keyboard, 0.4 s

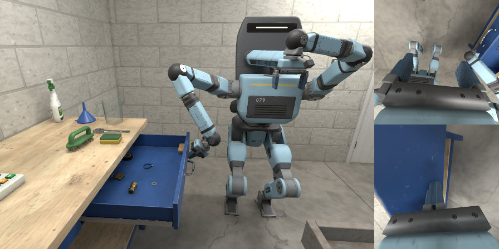R 21 584 1048, -69 69 23, 72 68 12, 0. L 411 154 852, 0 100 0, -100 0 7, 94. Camera 616, 0 35 93, 100 0 0

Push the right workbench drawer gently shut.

R> a40 f1 w3 q1 j3
